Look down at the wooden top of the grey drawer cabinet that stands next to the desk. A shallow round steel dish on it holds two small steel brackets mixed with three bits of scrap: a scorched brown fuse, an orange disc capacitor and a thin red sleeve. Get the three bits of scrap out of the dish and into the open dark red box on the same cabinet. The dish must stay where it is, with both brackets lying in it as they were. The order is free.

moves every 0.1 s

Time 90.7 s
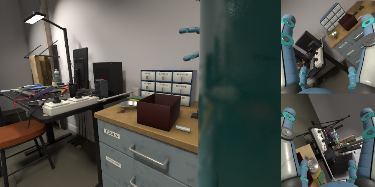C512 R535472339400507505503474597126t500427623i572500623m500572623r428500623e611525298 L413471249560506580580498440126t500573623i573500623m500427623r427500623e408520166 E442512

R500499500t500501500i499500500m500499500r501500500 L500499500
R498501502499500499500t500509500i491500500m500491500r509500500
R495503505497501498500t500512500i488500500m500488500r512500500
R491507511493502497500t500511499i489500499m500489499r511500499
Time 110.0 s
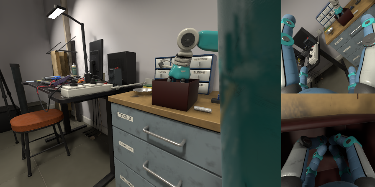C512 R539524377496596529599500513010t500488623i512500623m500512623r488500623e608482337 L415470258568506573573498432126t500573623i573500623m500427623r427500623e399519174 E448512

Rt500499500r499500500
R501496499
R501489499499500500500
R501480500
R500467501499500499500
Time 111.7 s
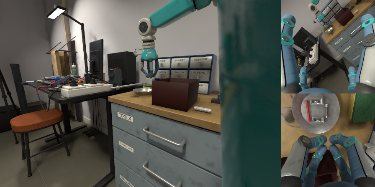C512 R512506403509598517599489513011t500488623i512500623m500512623r487500623e559438348 L415470258568506573573498432126t500573623i573500623m500427623r427500623e399519174 E448512

R483525517498500499500
R488518512499500499500
R493511508
R497504503500500500500
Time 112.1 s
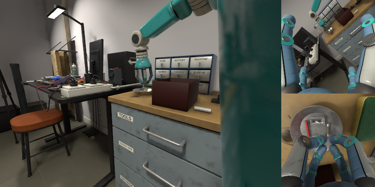C512 R505517410511598515598487513011t500488623i512500623m500512623r487500623e546443350 L415470258568506573573498432126t500573623i573500623m500427623r427500623e399519174 E448512

hold
hold
hold
R501498500
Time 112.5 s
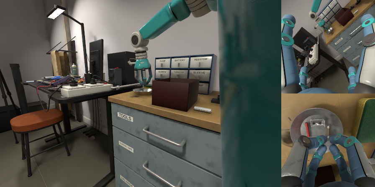C512 R505517410511598514598487513011t500488623i512500623m500512623r487500623e546443350 L415470258568506573573498432126t500573623i573500623m500427623r427500623e399519174 E448512

R502502501
R504514503501500502500
R506523505502500503500
R505521503
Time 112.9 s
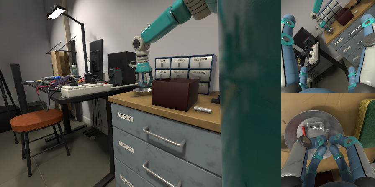C512 R506523411509598516599489513011t500488623i512500623m500512623r487500623e546445351 L415470258568506573573498432126t500573623i573500623m500427623r427500623e399519174 E448512

R502513501
R500507499
R500504499
hold
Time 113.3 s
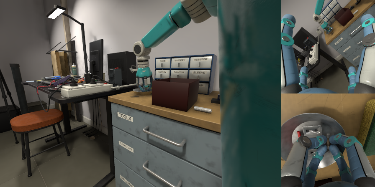C512 R506527412508598516599490513011t500488623i512500623m500512623r488500623e546447352 L415470258568506573573498432126t500573623i573500623m500427623r427500623e399519174 E448512

hold
R501499500
hold
hold
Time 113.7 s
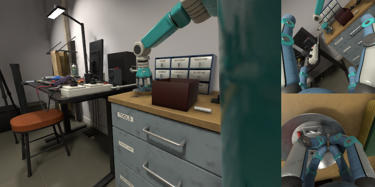C512 R506528412508598516599490513011t500488623i512500623m500512623r488500623e546447352 L415470258568506573573498432126t500573623i573500623m500427623r427500623e399519174 E448512

Rt500501500i498500500m500498500r501500500
Rt500505500i495500500m500495500r504500500
Ri495500500
Rt500505500i494500500m500494500r505500500
Rt500500499i498500500m500499500r505500500
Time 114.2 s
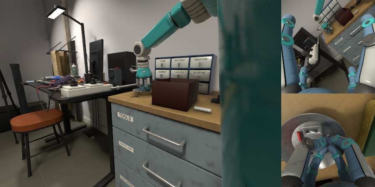C512 R506528412508598516599490513004t500492624i509500624m500509624r491500623e546447352 L415470258568506573573498432126t500573623i573500623m500427623r427500623e399519174 E448512

Rt500499500i499500499m500499499r503500500
Rt500505497i492500495m500492495r506500496
Rt500508497i489500494m500489494r509500494
Ri489500494m500489494
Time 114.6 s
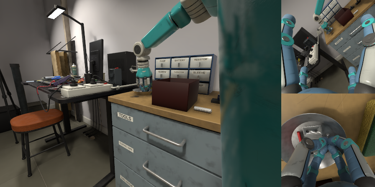C512 R506528412508598516599490513002t500492623i508500623m500508623r492500623e546447352 L415470258568506573573498432126t500573623i573500623m500427623r427500623e399519174 E448512

Rt500508496i488500494m500488494r511500494
Rt500508495i487500492m500487492r512500493
Rt500509494i485500491m500486491r513500492
Rt500510494i484500490m500484490r514500491
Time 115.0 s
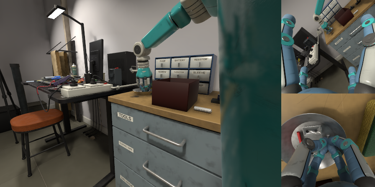C512 R506528412508598516599490513001t500493623i507500623m500507623r492500623e546447352 L415470258568506573573498432126t500573623i573500623m500427623r427500623e399519174 E448512

Ri483500490m500483490r515500491
R500495500t500511494i482500489r516500490
R501491499
R502487497
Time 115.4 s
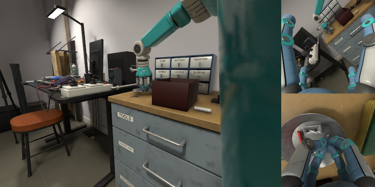C512 R506526412508598516599490513000t500493623i507500623m500507623r492500623e546447351 L415470258568506573573498432126t500573623i573500623m500427623r427500623e399519174 E448512

R505485494501500501500t500510494i484500490m500484490r515500491
R508477488t500508496i487500493m500488493r511500494
R513468482502500502500
R516462479502500502500
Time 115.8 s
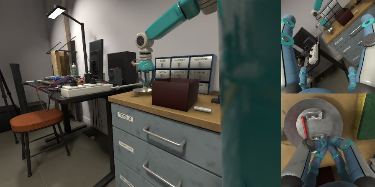C512 R509517407507598518599491512001t500493623i507500624m500507623r492500623e556441349 L415470258568506573573498432126t500573623i573500623m500427623r427500623e399519174 E448512

R517459477502500502500
R519462473502500502500t500509495i486500491m500486492r513500492
R521470469502500502500t500510494i484500490m500484491r514500491
R525481464502500502500t500511493i483500489m500483489r516500490
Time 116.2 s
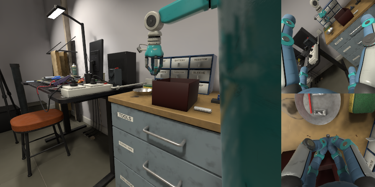C512 R516503398504598520599494512000t500493623i507500624m500507623r492500623e577440346 L415470258568506573573498432126t500573623i573500623m500427623r427500623e399519174 E448512

R527490460502499502500
R528497458502499502500e545565499
R529501459502500502500e534559494
R525509466502501501500e527546490
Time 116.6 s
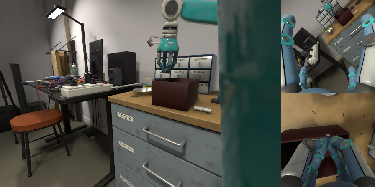C512 R529500379499597524599497513000t500494623i507500624m500507623r492500623e597466345 L415470258568506573573498432126t500573623i573500623m500427623r427500623e399519174 E448512

R518518476502500501500e521537489
R510528486502500502500t500510494m500484490r515500491e515526489
R504536494502500502500t500507496i488500493m500488493r511500494e513520490
R501539498501500502500
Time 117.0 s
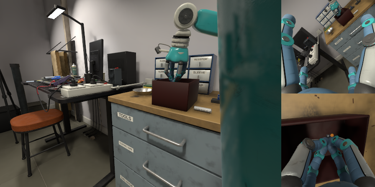C512 R534511373497596527599500513000t500493623i507500624m500507623r492500623e604478341 L415470258568506573573498432126t500573623i573500623m500427623r427500623e398519174 E448512

R500537499501499502500r511500493
R500528500
R500519499501500501500
R500510500
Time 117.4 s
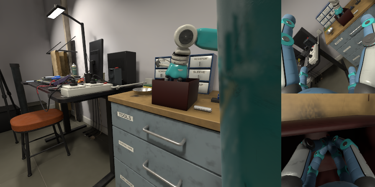C512 R534524372495596528599501513000t500493623i507500624m500507623r492500623e606483339 L415469258568506573573498432126t500573623i573500623m500427623r427500623e398519174 E448512

R501503500
hold
hold
R500497499t500505497i492500495m500492495r508500496
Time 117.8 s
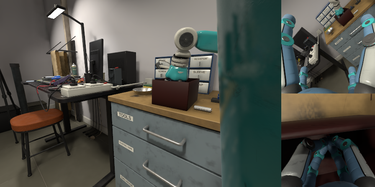C512 R535525372495596528599501513000t500493623i507500624m500507623r492500623e607483338 L415469258568506573573498432126t500573623i573500623m500427623r427500623e398519174 E448512

R500495500t500501499i498500499m500498499r502500499
Rt500499500i501500500m500501500r499500500
Rt500498500i502500500m500502500r497500500
Rt500496500i503500500m500503500r496500500
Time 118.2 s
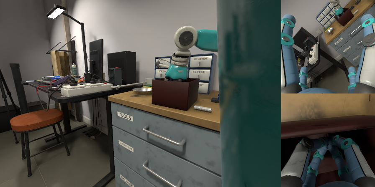C512 R535524373495596528599502513004t500491623i509500624m500509624r490500623e606483339 L415469258568506573573498432126t500573623i573500623m500427623r427500623e398519174 E448512

Rt500496500i504500500m500504500r497500500
hold
Rm500502500
R501496499
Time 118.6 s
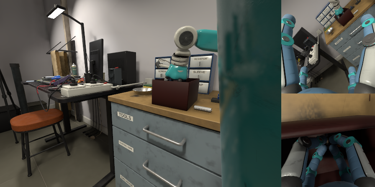C512 R535524373495596528599501513011t500488623i512500624m500512624r487500623e606483339 L415469258568506573573498432126t500573623i573500623m500427623r427500623e398519174 E448512

R501489499i500500499
R501479500498500500500
R501466500497500500500
R500458501496500500500
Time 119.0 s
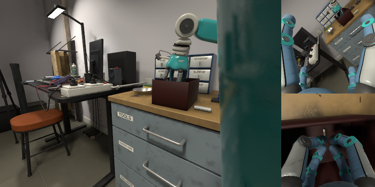C512 R535513372495597526599502513011t500488623i512500623m500512624r487500623e605481340 L415469258568506573573498432126t500573623i573500623m500427623r427500623e398519174 E448512

R497456503495500500500
R491461509494499500500
R481472518494499500500
R472484526495499500500e475449511
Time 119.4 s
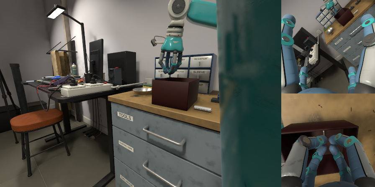C512 R528500378494598517599503514011t500488623i512500623m500512624r487500623e598470345 L415469258568506573573498432126t500573623i573500623m500427623r427500623e398519174 E448512

R467493531495500500500
R466499533494500500500
R467506533495500501500
R469512531495500501500
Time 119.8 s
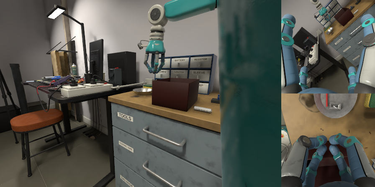C512 R514501391495599510599504514011t500488623i512500623m500512624r487500623e580441345 L415470258568506573573498432126t500573623i573500623m500427623r427500623e399519174 E448512

R474521526495500501500
R477527522495500501500
R480528519495500501500
R483525516496500501500
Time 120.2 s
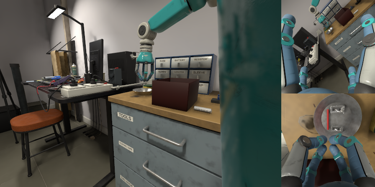C512 R503512400494600502599506513011t500488623i512500623m500512624r487500623e557437348 L415470258568506573573498432126t500573623i573500623m500427623r427500623e399519174 E448512

R488519512497500501500
R493511507
R497504503
hold
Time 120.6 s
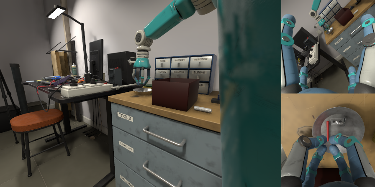C512 R500517403493600500599506513011t500488623i512500623m500512624r487500623e549442350 L415470258568506573573498432126t500573623i573500623m500427623r427500623e399519174 E448512

hold
hold
R500512499
R499524499
R499523500499499500500
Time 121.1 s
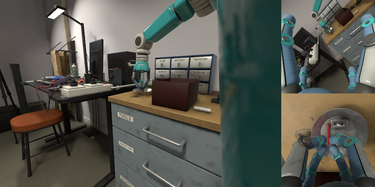C512 R500522403493600500599506513011t500488623i512500623m500512624r487500623e548444350 L415470258568506573573498432126t500573623i573500623m500427623r427500623e399519174 E448512

R500514500
R500508499
R500505499
hold
